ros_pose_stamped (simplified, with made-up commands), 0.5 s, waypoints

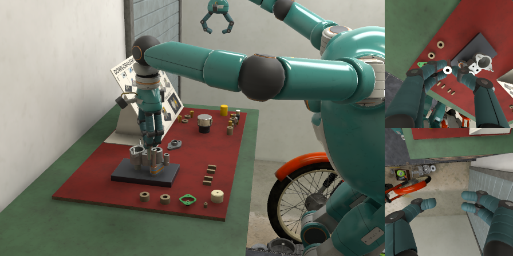R 540 -526 297, 1 0 -100, 100 1 1, 42, tips 0 -30 129, 12 29 130, -12 29 130. L 593 328 164, 1 0 -100, 64 -77 1, 7, tips 0 13 145, 12 -12 147, -12 -10 146. Base. Camera 303 1259 610, 17 -91 -39, -98 -19 2
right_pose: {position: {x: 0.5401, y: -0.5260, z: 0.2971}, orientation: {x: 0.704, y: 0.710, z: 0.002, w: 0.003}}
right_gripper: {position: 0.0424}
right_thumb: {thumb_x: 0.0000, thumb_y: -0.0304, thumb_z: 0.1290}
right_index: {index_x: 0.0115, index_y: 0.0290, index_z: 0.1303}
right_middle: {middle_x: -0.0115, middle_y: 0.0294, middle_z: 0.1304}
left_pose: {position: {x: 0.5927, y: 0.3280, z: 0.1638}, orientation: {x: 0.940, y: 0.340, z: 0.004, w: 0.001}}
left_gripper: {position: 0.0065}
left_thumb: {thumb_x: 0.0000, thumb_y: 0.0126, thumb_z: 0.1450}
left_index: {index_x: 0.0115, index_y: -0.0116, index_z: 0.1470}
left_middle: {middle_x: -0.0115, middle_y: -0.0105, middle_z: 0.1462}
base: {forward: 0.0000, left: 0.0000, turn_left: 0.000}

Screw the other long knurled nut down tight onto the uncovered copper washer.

right_pose: {position: {x: 0.5399, y: -0.5260, z: 0.2974}, orientation: {x: 0.704, y: 0.710, z: 0.002, w: 0.003}}
right_gripper: {position: 0.0420}
right_thumb: {thumb_x: 0.0000, thumb_y: -0.0300, thumb_z: 0.1290}
right_index: {index_x: 0.0115, index_y: 0.0289, index_z: 0.1304}
right_middle: {middle_x: -0.0115, middle_y: 0.0291, middle_z: 0.1303}
left_pose: {position: {x: 0.5760, y: 0.2976, z: 0.1636}, orientation: {x: 0.772, y: 0.636, z: 0.001, w: 0.002}}
left_gripper: {position: 0.0000}
left_thumb: {thumb_x: 0.0000, thumb_y: 0.0077, thumb_z: 0.1434}
left_index: {index_x: 0.0115, index_y: -0.0066, index_z: 0.1450}
left_middle: {middle_x: -0.0115, middle_y: -0.0082, middle_z: 0.1460}
